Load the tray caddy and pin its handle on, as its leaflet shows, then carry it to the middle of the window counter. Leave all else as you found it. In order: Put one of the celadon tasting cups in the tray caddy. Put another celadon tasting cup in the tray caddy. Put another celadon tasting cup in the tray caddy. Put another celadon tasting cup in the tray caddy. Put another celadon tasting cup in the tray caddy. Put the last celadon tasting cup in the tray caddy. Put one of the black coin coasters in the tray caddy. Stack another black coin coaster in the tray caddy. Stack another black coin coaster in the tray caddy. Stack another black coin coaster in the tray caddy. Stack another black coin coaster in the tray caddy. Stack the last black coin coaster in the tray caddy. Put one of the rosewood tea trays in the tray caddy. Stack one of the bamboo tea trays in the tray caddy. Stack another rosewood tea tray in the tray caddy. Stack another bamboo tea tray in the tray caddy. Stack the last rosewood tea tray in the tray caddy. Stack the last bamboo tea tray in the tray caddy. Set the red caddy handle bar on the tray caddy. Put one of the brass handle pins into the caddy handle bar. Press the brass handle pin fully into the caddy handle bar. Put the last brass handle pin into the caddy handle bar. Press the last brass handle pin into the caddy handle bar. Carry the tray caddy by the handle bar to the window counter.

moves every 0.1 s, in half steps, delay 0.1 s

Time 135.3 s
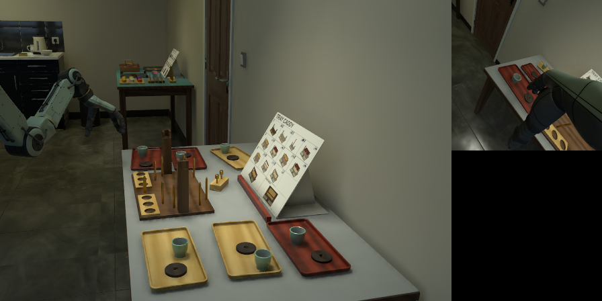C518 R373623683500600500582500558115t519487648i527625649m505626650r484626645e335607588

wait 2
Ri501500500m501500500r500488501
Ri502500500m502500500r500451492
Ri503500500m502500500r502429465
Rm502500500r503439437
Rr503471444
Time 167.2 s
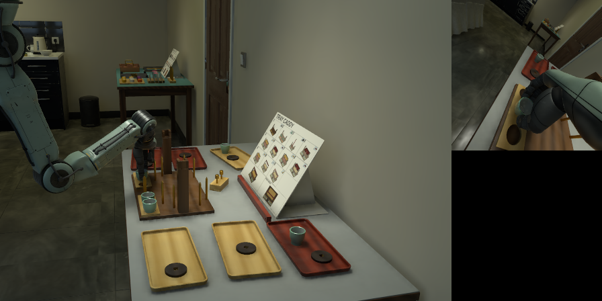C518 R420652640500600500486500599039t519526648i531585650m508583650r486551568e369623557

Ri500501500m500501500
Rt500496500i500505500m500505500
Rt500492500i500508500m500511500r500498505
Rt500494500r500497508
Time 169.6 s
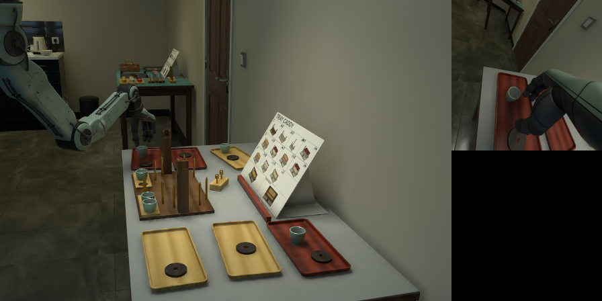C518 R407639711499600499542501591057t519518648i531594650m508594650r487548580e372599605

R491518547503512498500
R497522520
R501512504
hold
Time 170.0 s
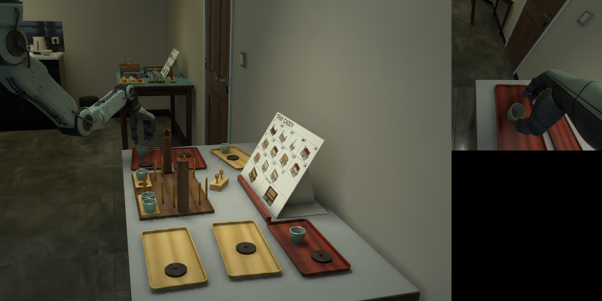C518 R405642721500600500549500587057t519518648i531594650m508594650r487548580e371595610

hold
R499528498501500502500
R500552500
R502554499
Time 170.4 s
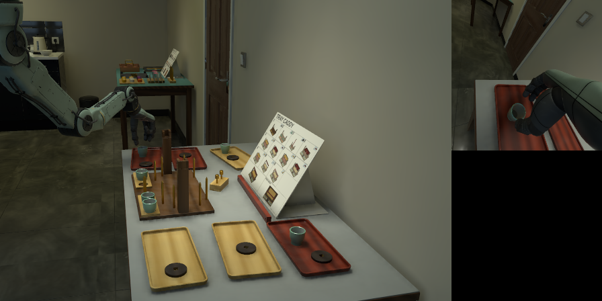C518 R405647721499600500549500587057t519518648i531594650m508594650r487548580e370596610

R500540500
R499522498
R499506498
hold
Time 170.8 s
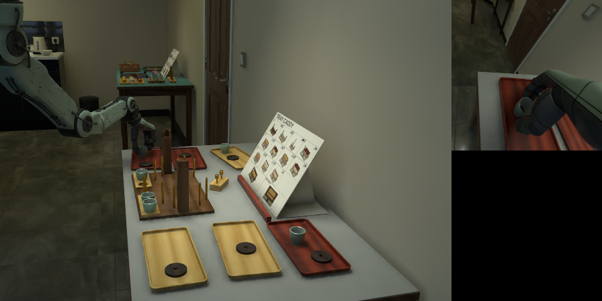C518 R405654721499600500549500587057t519518648i531594650m508594650r487548580e370596609

Rt500502500i500498500m500499500
Rt500506500i500494500m500495500
Rt500509500i500491500m500492500
Rt500511500i500489500m500489500
Rt500510500i500494500m500489500
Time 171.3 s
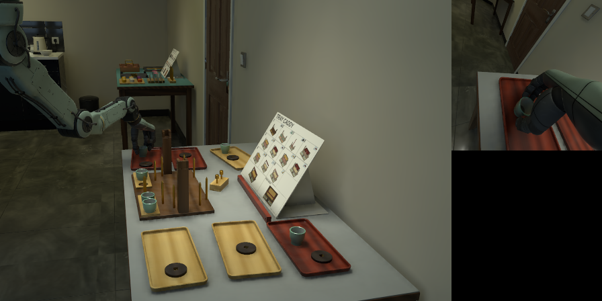C518 R405654721500600501549500587044t519525648i531587650m508588650r487548580e370596609

Rt500503500m500495500
Rt501501499i499497499m500500499
Rt501507498i499494498m500498498r500500498
Rt501511498i499493499m500496499r500500496
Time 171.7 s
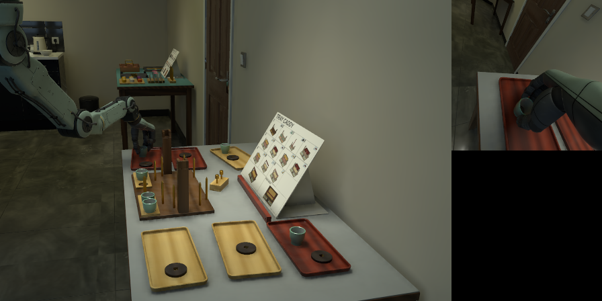C518 R405654721500600501549500587038t519526649i531584650m508584650r487548580e370596609

Ri499494499m500496499
Rr500500496
Rt501511498i499493498m500496498r500500497
Rr500500497
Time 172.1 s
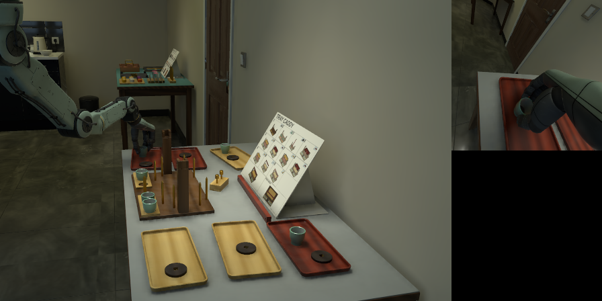C518 R405654721500600501549500587037t519527648i531584650m508583649r487548575e370596609

Ri499492499r500501497
Rt501512498m500496499r500501497
R502496499r500501497
R501474492500502500500t501513497i499492498m500495499r500501497
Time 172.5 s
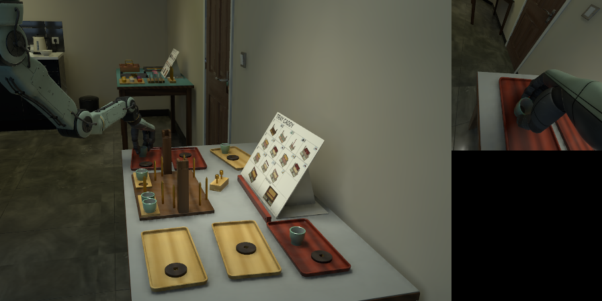C518 R405654721499600501549500587036t519527648i531583651m508583649r487549571e370596609

R503454480500504500500
R506456455500506500500t501514497r500501498
R509470433498510501500t501515497i499491498m500494499r500502499
R512476420498514501500
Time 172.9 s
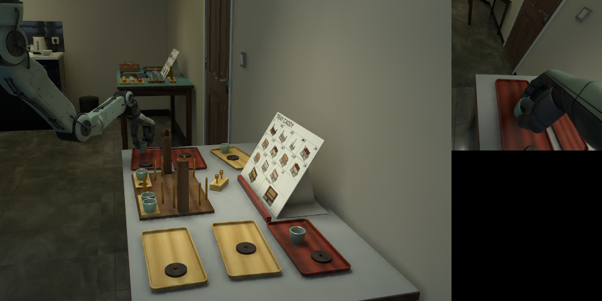C518 R406646714500600501552499585036t519528648i531583650m508583649r486550568e369603602

R515474411497514500500m500494498
R515472401497516500500
R516468392498518501500
R517466387498518501500
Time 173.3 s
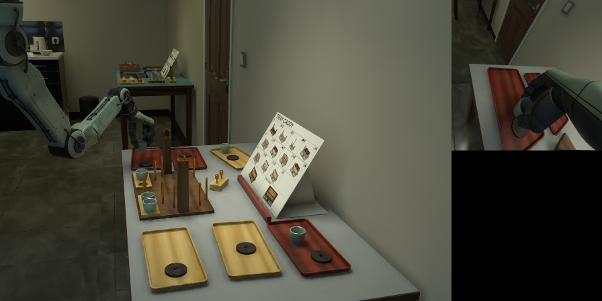C518 R409639693500600502562499579036t519528648i531583650m508583649r486552568e367613587

R517466384497518500500
R519468386496518501500
R519474386496518501500
R522480383496518501500
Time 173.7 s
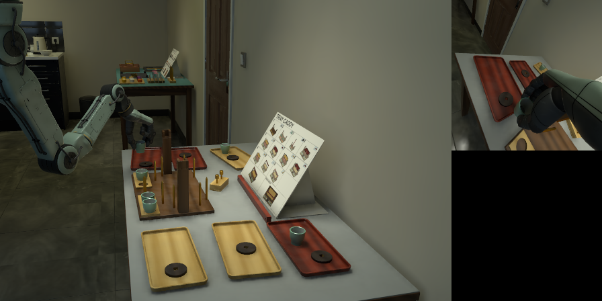C518 R413632668500600502572498569036t519528648i531583650m508583649r486552568e365620573

R526492382497518502500
R527506384497520502500
R528518388497520500500
R527526397497516500500
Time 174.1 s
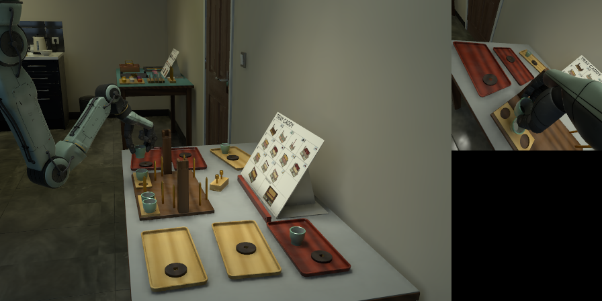C518 R419631642500600502581499558036t519528648i531583650m508583649r486552568e361625558

R520532424497512500500
R513540455497508500500
R507546477
R504546489
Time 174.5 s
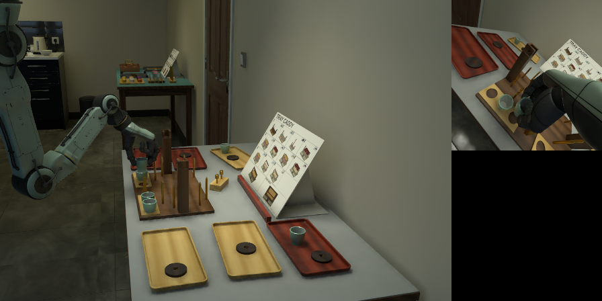C518 R423639628500600501586500552036t519528648i531583650m508583649r486552568e356626547

R502542496500502500500
R499536498
R499520498
R500506500
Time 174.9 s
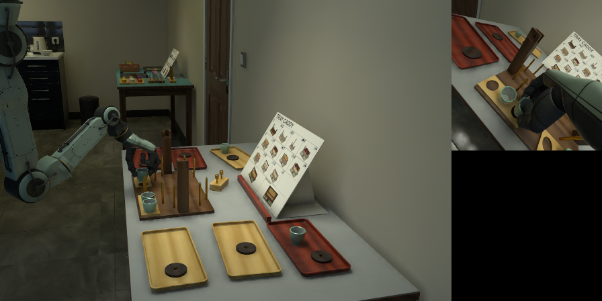C518 R423647627499600501586500551036t519528648i531583650m508583649r486552568e353627544

hold
R500500500
R500502500
R501510502t503515497
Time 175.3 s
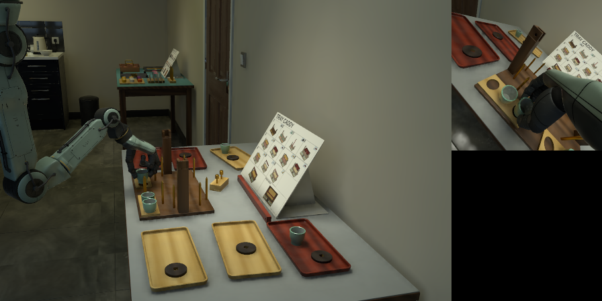C518 R423648627500600501586500551036t519528648i531583650m508583649r486552568e353627544

R502518503
R501520502
R502516499
R502508499
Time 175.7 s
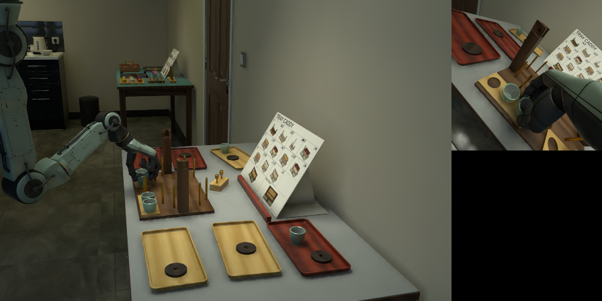C518 R424652627500600501586500551036t520528648i531583650m508583649r486552568e353627543

R500502500
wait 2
Rt500507499i499495499m500497499
Rt500501500i500500501m500499500
Rt500499500i500501500m500501500
hold
Rt500499500i500501499m500501500
Rt500499500i500501500m500501500
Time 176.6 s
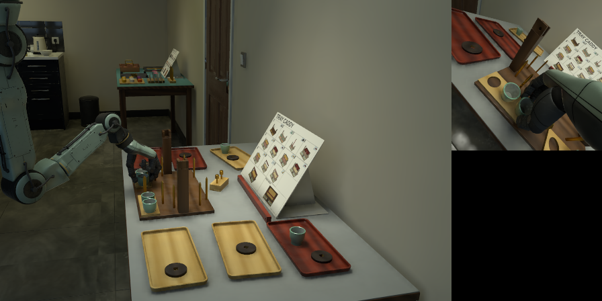C518 R424652627500600501586500551040t520525648i532585650m508584650r486552568e353627543

Rt500495500i500505500m500506500r500500501
Rt500492500i499509500m500510500r500498505
Rt500494500m500508500r500497508
Rt500497500i499504499m500504500r500497508
Rr500499506
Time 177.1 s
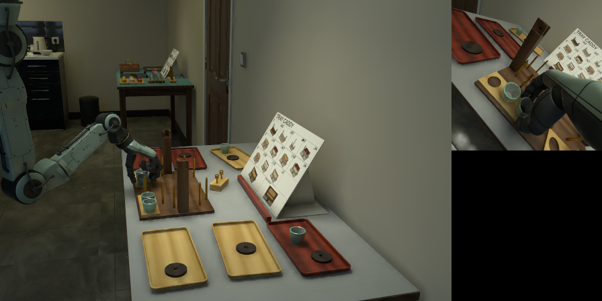C518 R424652627500600501586500551055t519519649i531593650m508593650r487549574e353627543

Rr500500504
R500478500r500500503
R500440500
R493412510
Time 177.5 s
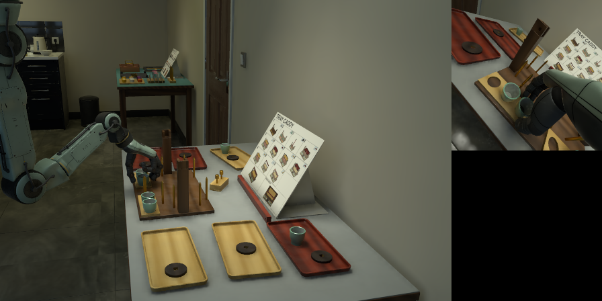C518 R424648627500600501586500551055t519519648i530593649m508593650r487549579e354627545

R482398529498498501500
R463414553497494500500t500499500i500501500m500501500
R444450582498492501500
R446482604498492501500
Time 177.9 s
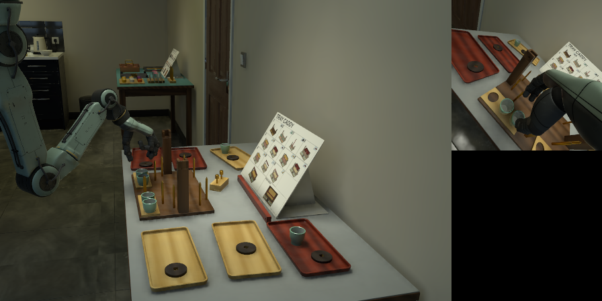C518 R418629636501600501585499553056t519518648i530594649m508594650r487549580e360624559

R464502615500490500500
R497514618500490500500
R534522612501490502500
R560524603501492502500
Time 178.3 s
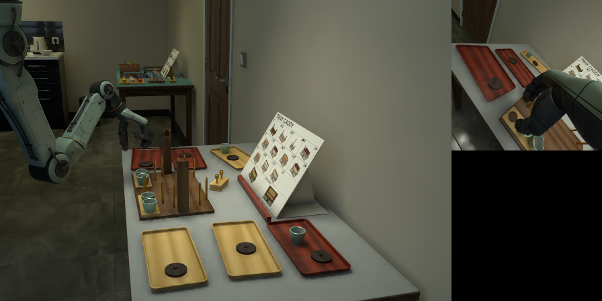C518 R413630661500600499581500559057t519518648i530594649m508594650r487549580e365619576

R571524594503492500500
R573524590504492499500
R570524585503492498500
R564522582503494498500
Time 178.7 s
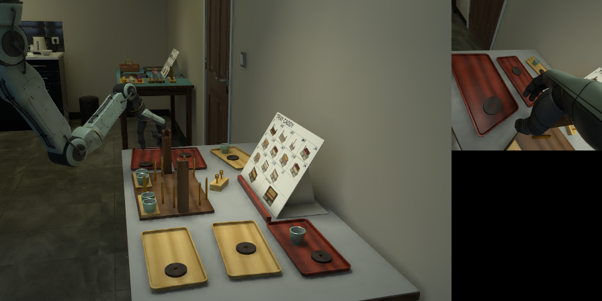C518 R428636683499600498577501564057t519518648i530594649m508594650r487549580e375609590

R558520574503494498500
R555520566503494498500
R551518561504496499500
R544514552504496499500
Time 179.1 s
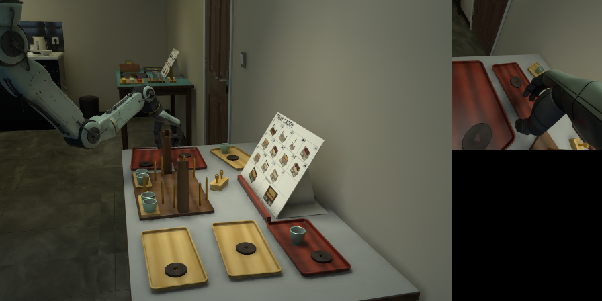C518 R440641699500600498574501568057t519518648i530594649m508594650r487549580e383597603

R532510536
R518506517
hold
hold
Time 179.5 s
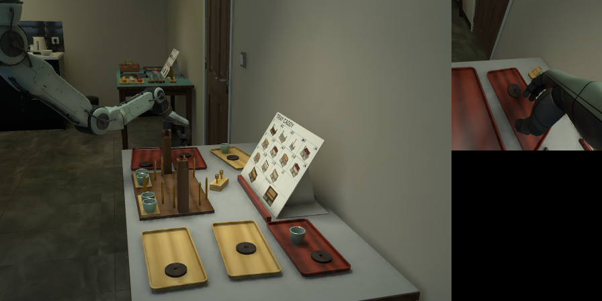C518 R446643706500600499573501569057t519518648i530594649m508594650r487549580e386592607

R502500499
B501500500
B507500501
B517500502
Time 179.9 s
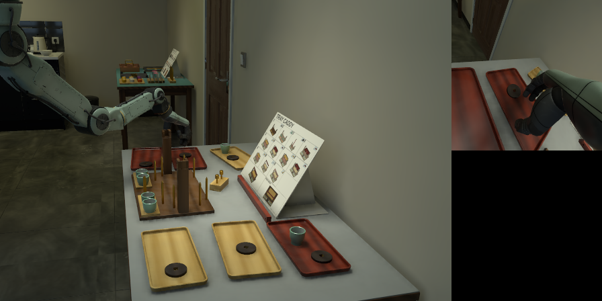C518 R447642706500600500573500568057t519518648i530594649m508594650r487549580e388593606

B527500507
B536501512
B544501514
B550502512
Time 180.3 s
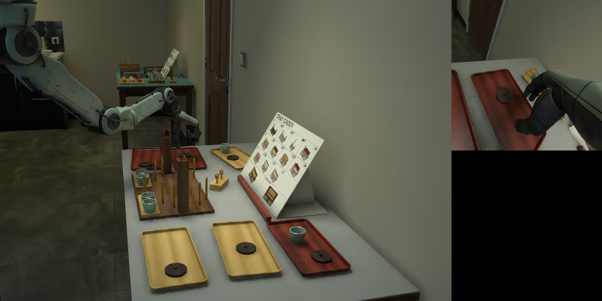C518 R460642710500600500573500568057t519518648i530594649m508594650r487549580e402593613

B554502512
B556502510
B557502508
B556502507
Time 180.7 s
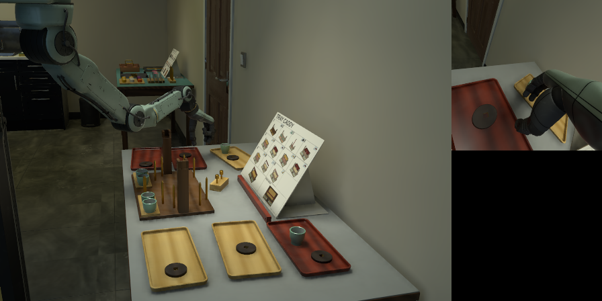C518 R478643723500600500571500570057t519518648i530594649m508594650r487549580e422593624

B552502506
B546502505
B539502502
B531502500
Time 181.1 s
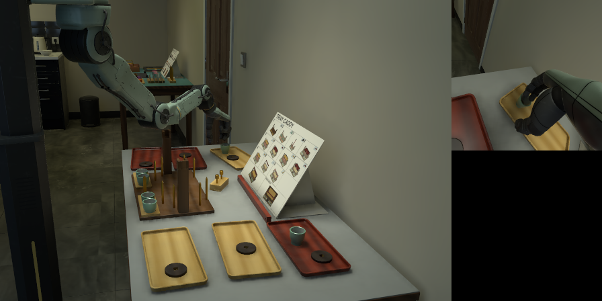C518 R494643735500600500570500571057t519518648i530594649m508594650r487549580e440592634

B521502499
B510501497
hold
hold
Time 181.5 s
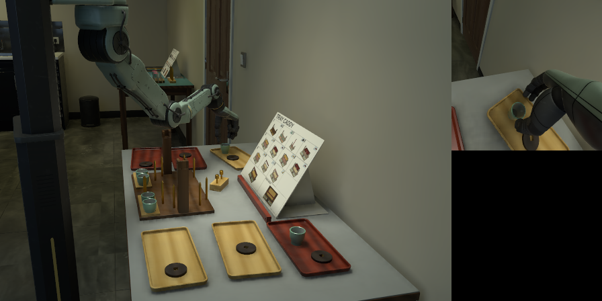C518 R501643739500600500570500571057t519518648i530594649m508594650r487549580e445592637

hold
hold
R501506502 B500500500
R499526506
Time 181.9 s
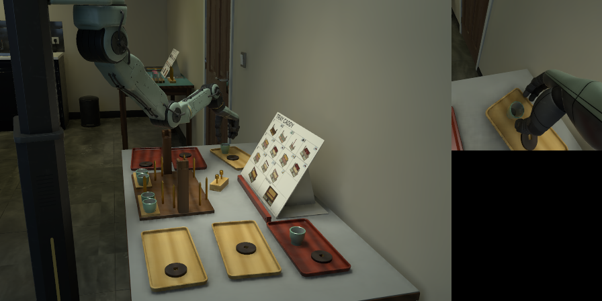C518 R501643738500600500570500571057t519518648i530594649m508594650r487549580e445593636

R498546511
R499550508
R500542503
R500524500
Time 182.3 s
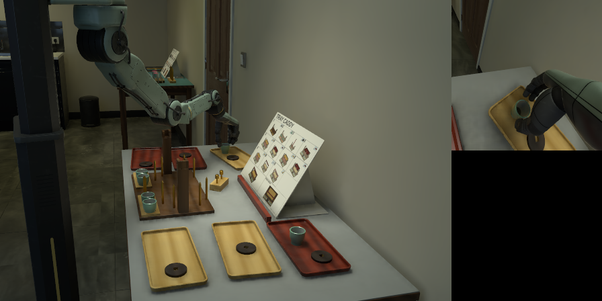C518 R501652740500600499570500571057t519518648i530594649m508594650r487549580e445591638

hold
hold
Rt500502500i500499500m500499500
Rt500506500i500495500m500495500
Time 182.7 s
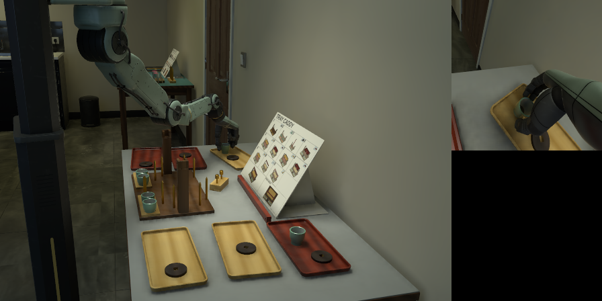C518 R501654740500600500570500571057t519518648i530594649m508594650r487549580e445591638

Rt500509500i500492500m500492500
Rt500511500i500490500m500489500
Rt500510500i500489500m500489500
Rt500501500i500500501m500499500
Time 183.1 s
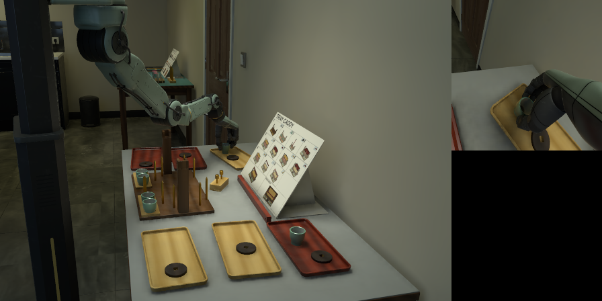C518 R501654740500600500570500571038t519527649i531584650m508585650r487549580e445591638

Rt501505499i500500499m500499499r500500498
Rt501512497i499498499m500497498r500500496
Rt501514497i499495499m500495498
Rt501514497i499492499m500492498r500500496
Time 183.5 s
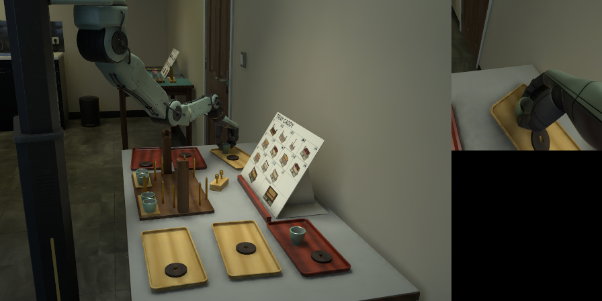C518 R501654740500600500570500571037t520529648i530585650m508585650r487549576e445591638

Rm500491498r500500497
Rr500500497
Rr500501497
R499496498t500514497r500501497
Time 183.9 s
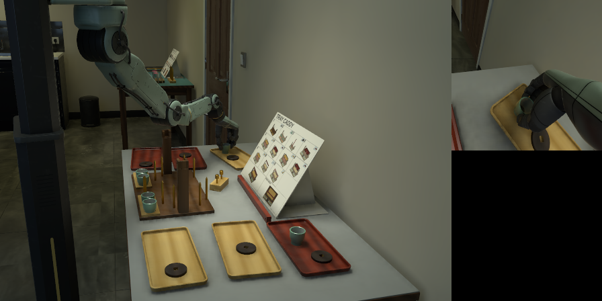C518 R501654740500600500570500571036t520529648i531584650m508584650r487549573e445591638

R494476495
R483456488r500501497
R462462473
R443476461
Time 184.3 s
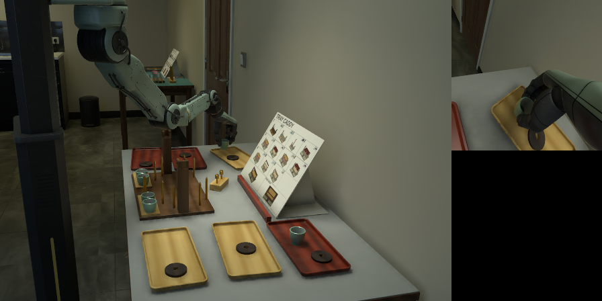C518 R497647737500600500570499571036t520529648i531584650m508585650r487550569e442596634

R431484455r500501498
R423484448
R417482443
R410480438
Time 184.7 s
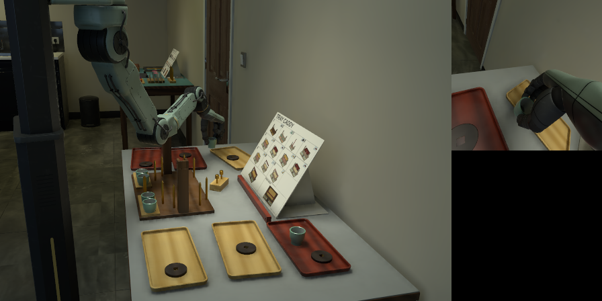C518 R480643725501600501570499571036t520529648i531584650m508585650r487551567e432609622

R405480434
R402480434
R401480432497498502500
R402480434
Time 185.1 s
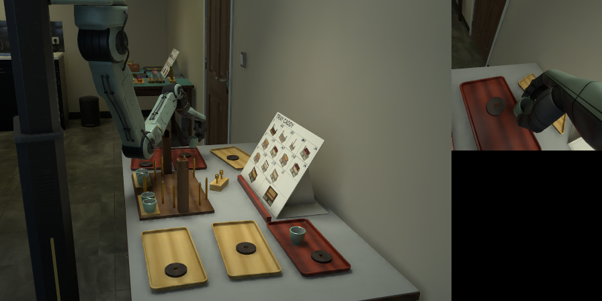C518 R459638711501600501570498572036t520529648i531584650m508585650r487551567e421618609

R402480434
R402478434
R402478434
R402480431
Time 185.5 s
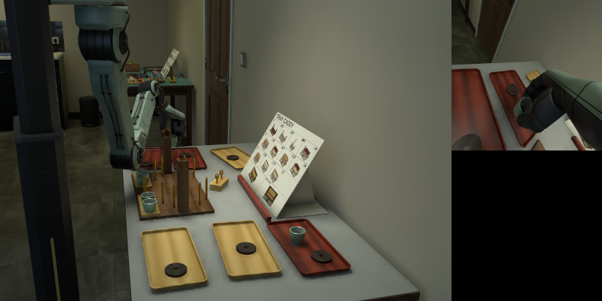C518 R437633696501600501570499572036t520529648i531584650m508585650r487551567e413622598

R406484428
R418498419
R434514407
R460532400
